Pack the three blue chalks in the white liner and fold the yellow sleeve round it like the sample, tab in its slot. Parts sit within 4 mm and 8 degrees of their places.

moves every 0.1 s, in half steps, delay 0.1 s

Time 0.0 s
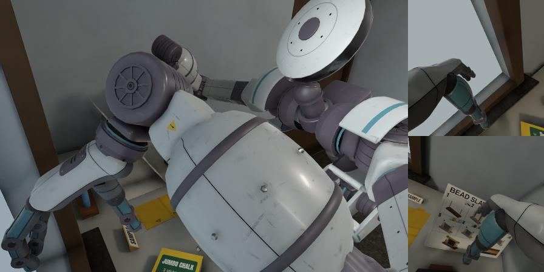C528 R443592465500600499408500462119t521486652i530630654m506630655e496596570 L456581319500600500593500538119t522514652i530370654m506370654e565578271

hold
B496500499
B487501495
B474502491
B460503486
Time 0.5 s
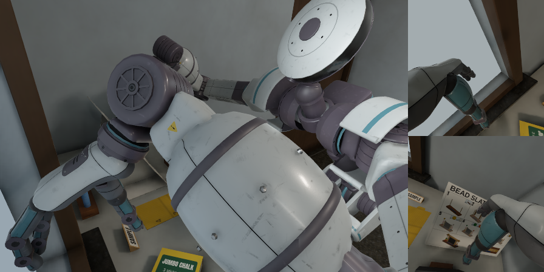C528 R445592467500600500407500463119t521486652i530630654m506630655e499596571 L457582321501600500593499537119t522514652i530370654m506370654e566578272

B448504482
B440505479
B435505477
B434505477
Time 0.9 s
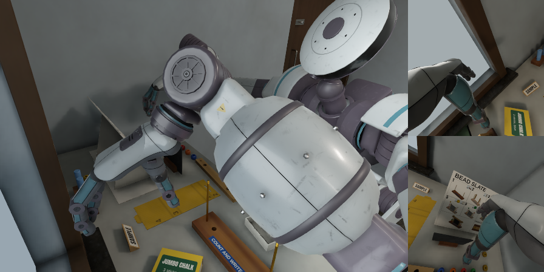C528 R468592483500600499405500468119t521486652i530630654m506630655e524596582 L472581336501600500595500532119t522514652i530370654m506370654e577578280

B435505477
B439505479
B446505481
B456504484
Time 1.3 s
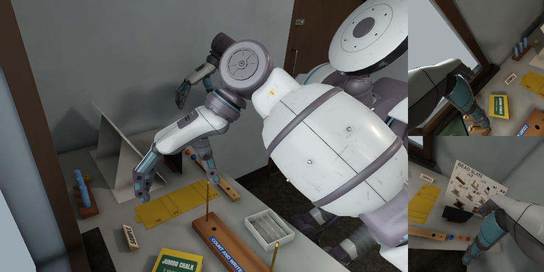C528 R497591500499600499404499474119t521486652i530630654m506630655e559596596 L492580353500600500597500526119t522514652i530370654m506370654e592578291

B468502488
B481501493
hold
hold
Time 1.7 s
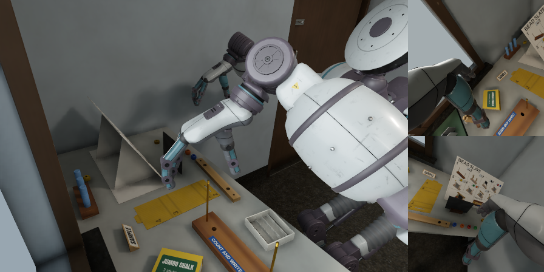C528 R511591507499600499403499477119t521486652i530630654m506630655e579596602 L501580361500600500597500523119t522514652i530370654m506370654e601578296

hold
hold
hold
hold
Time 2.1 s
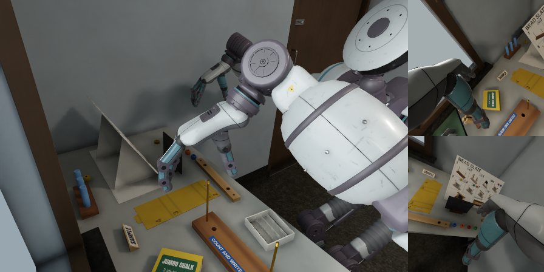C528 R509592507500600500403500477119t521486652i530630654m506630655e578596602 L500581360501600500597500523119t522514652i530370654m506370654e601578296

hold
hold
hold
hold
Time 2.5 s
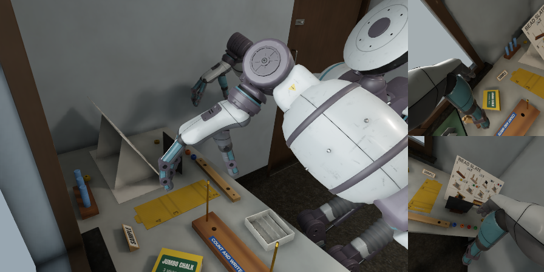C528 R510592507500600500403500477119t521486652i530630654m506630655e579596602 L500581360500600500597500523119t522514652i530370654m506370654e601578296

hold
R500494500e501490502 L500492500e495508506
R500480500e505476504 L500480500e487512512
R501464502e508460504 L501464502e483506517
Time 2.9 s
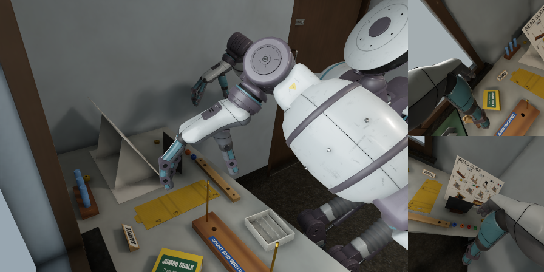C528 R510591507500600500403499477119t521486652i530630654m506630655e579596602 L500579361500600500597500523119t522514652i530370654m506370654e600578296

R503454500e507450502 L503452500e484496519
R503444500e502448499 L503442500498500501500e484486522
R500438500e498448497 L500438500e484480522
R499446498e499452498 L498446501e487474519
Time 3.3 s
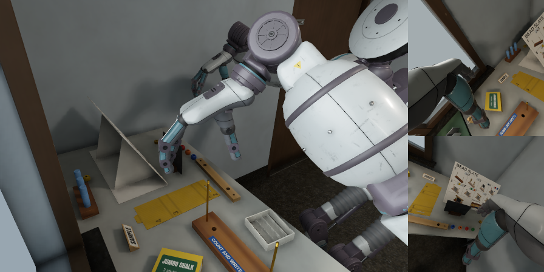C528 R510580507499600500403499477119t521486652i530630654m506630655e579586602 L501569361499600500597501523119t522514652i530370654m506370654e597578300

R499452498498500501500e503454500 L499454498e492472516
R500458500e506456501 L500458500e494474512
R500458500e503458500 L500458500e492476513
R500460500e500462497 L500460500e492478513
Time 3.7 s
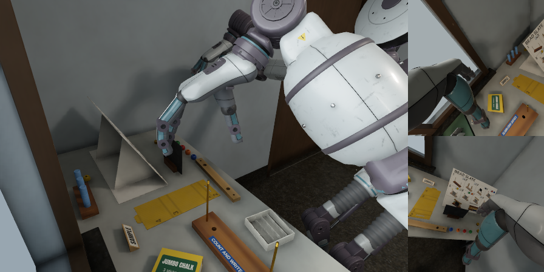C528 R510570507499600499403499477119t521486652i530630654m506630655e579577602 L500559360500600500597501523119t522514652i530370654m506370654e595572304

R500460500e500460497 L498462501e493476515
R498460501e503458500 L498460501e493476515
R498464501e503458500 L500466500e493482515
R500472500e506464501 L500474500e493490518
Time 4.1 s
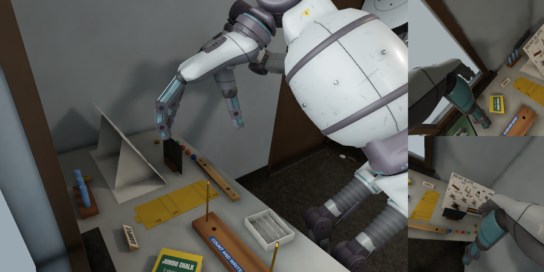C528 R510562507499600499403499477119t521486652i530630654m506630655e580568602 L500550361500600500597501523119t522514652i530370654m506370654e593567307

R500484500502500499500e510468503 Le497498517
R500496500 L497498500502500499500
hold
hold
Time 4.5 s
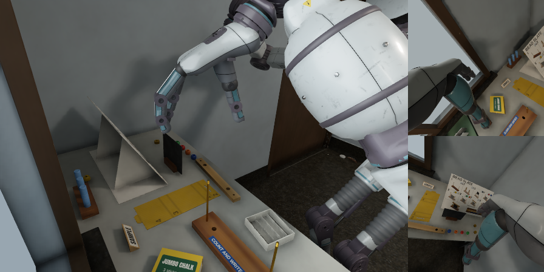C528 R510559507500600500403500477119t521486652i530630654m506630655e581562602 L500548360500600500597500523119t522514652i530370654m506370654e593566309

hold
hold
R500498500
R499500496497500500500
R499502491494502499500
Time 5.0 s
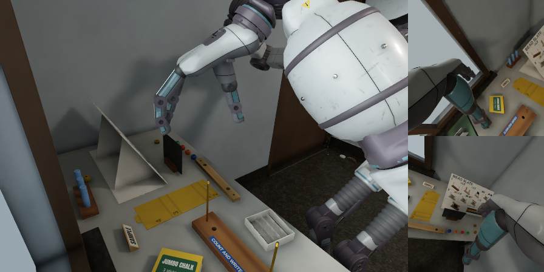C528 R510559507500600500403500477119t521486652i530630654m506630655e581562602 L500548361500600500597500523119t522514652i530370654m506370654e593567310

R498504484490502497500
R500506476488504497500e496502498
R499508468484504495500e496502498
R500510463480506493500e498504497
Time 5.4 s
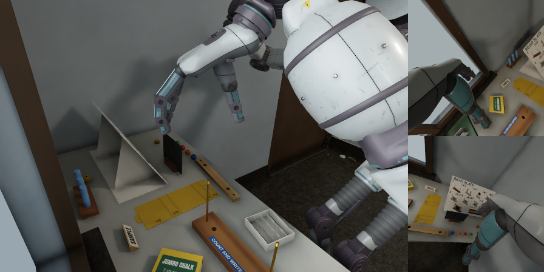C528 R510560503501600494402500478119t521486652i530630654m506630655e580563602 L500548361500600500597500523119t522514652i530370654m506370654e593567310

R500510456476508490500e496506495 Le498502501
R502512449472510488500e495508496
R503514443468510486500e495512494
R503510436465512483500e494512495
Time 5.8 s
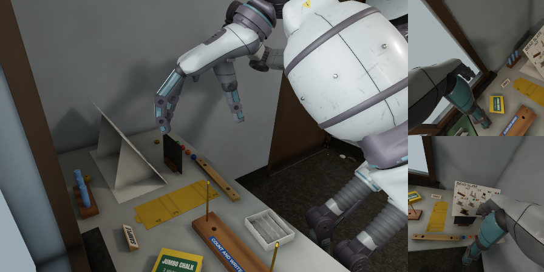C528 R510562494507597477401504483119t521486652i530630654m506630655e579564601 L500549361500600500597500523119t522514652i530370654m506370654e592567310

R505510432460514479500e494510492
R507512428458514476500e494516492
R507506428456516473500e494516492
R507504425455518469500e491516491
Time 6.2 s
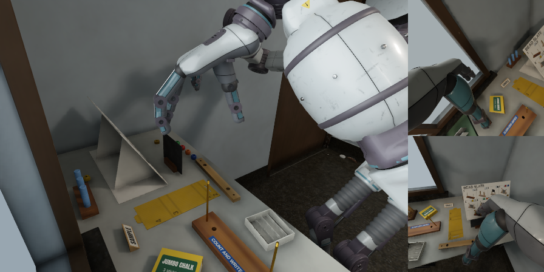C528 R512564479517586452402514490119t521486652i530630654m506630655e577567599 L500548360500600500597500523119t522514652i530370654m506370654e593567310

R509500424453520463500e490516490
R509496424451522457500e492518489
R509494427450524452500e493518490
R507492428451524449500e493520490
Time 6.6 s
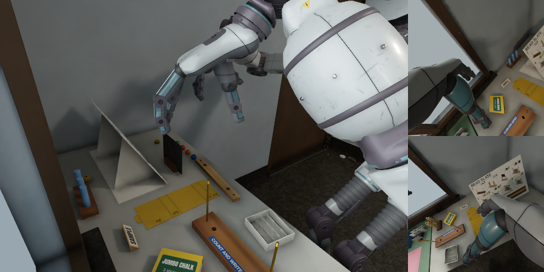C528 R514563462528559424407537495119t521486652i530630654m506630655e575571596 L500548361500600500597500523119t522514652i530370654m506370654e592567310

R504492430450524445500e492522489
R500490436451526439500e493524488
R496492441452526434500e493524488
R493490446451526429500e493522488
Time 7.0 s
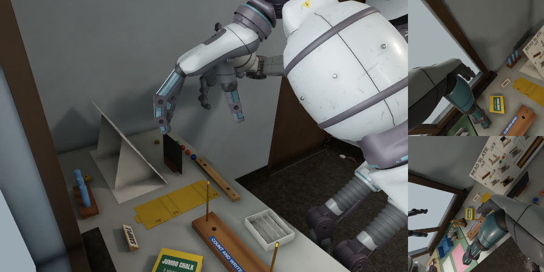C528 R515559447529517406428568491119t521486652i530630654m506630655e573575593 L500548361500600500597500523119t522514652i530370654m506370654e592567310

R489492451453524425500e492524486
R485496456453524423500e493522488
R482500461455522421500e494524485
R478506467457520417500e494526485
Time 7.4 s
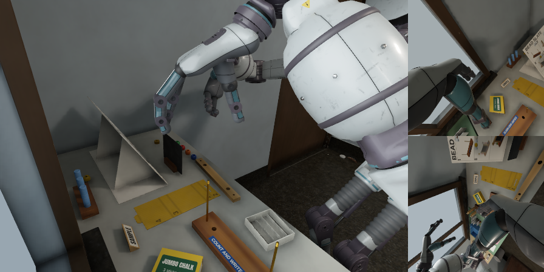C528 R512556436509474404468591472119t521486652i530630654m506630655e571580590 L500548361500600500597500523119t522514652i530370654m506370654e592567310

R473510470458518415500e493524483
R473520473459518413500
R471524477460518415500
R473530480462516414500
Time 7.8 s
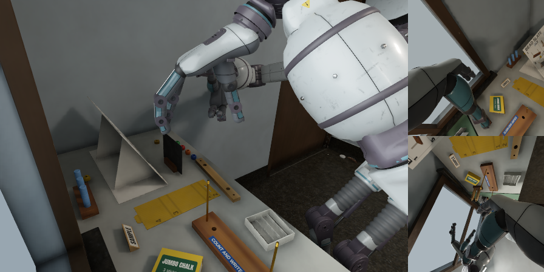C528 R505557430473451417517582446119t521486652i530630654m506630655e570585587 L500548361500600500597500523119t522514652i530370654m506370654e592567310

R473536483462512414500
R474542484462512414500
R474548484463512418500
R477548485464510420500
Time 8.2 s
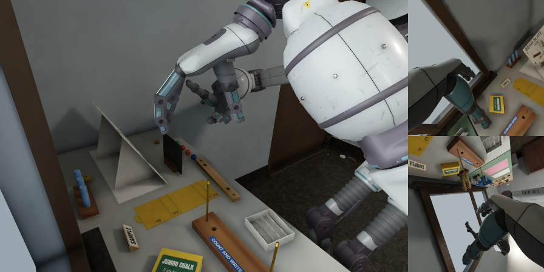C528 R498564427436460434551542425119t521486652i530630654m506630654e569590583 L500548361500600500597500523119t522514652i530370654m506370654e593567310

R481552487463510423500
R482552489466510426500
R485556489467510430500e498522484
R489556491466510433500e499520486
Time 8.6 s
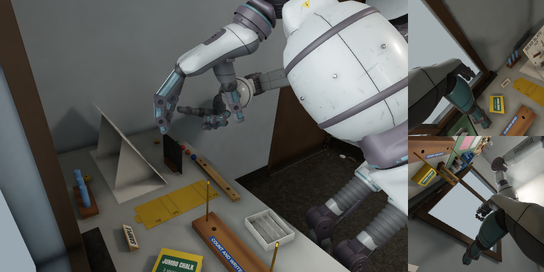C528 R493576425416487447554490417119t521486652i530630654m506630654e568594580 L500548361500600500597500523119t522514652i530370654m506370654e592567310

R491554491468508436500e499520488
R493552490469508441500e498518487
R494550492473510446500e499516488
R497546492475510452500e500514490
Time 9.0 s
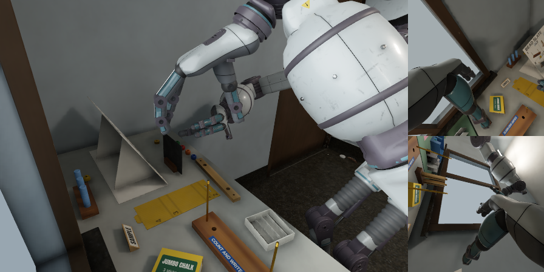C528 R490589423414516452535450421119t521486652i530630654m506630655e567599577 L500548361500600500597500523119t522514652i530370654m506370654e592567310

R498544494475508456500e500512490
R499542496478508459500e501512492
R498536497481508464500e500510493
R499532498483508470500e500510493
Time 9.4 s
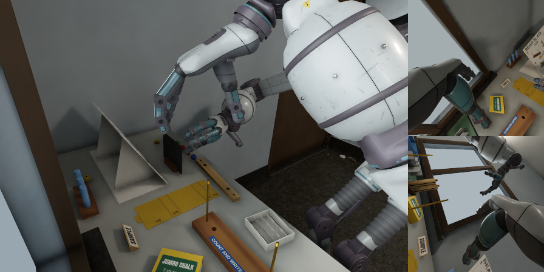C528 R490599422419535453510429431119t521486652i530630654m506630654e567601575 L500548360500600500597500523119t522514652i530370654m506370654e592567310

R499528498484506475500e499508496
R500524497487506479500
R500518497491504484500
R502510499493504488500
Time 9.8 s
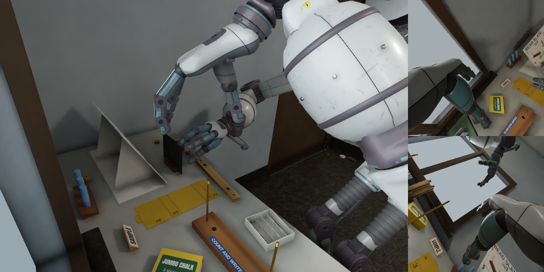C528 R490605421425545452492421439119t521486652i530630654m506630654e567603573 L500548361500600500597500523119t522514652i530370654m506370654e592567310

R500506500e497496500
hold
R498502501500500500500
hold
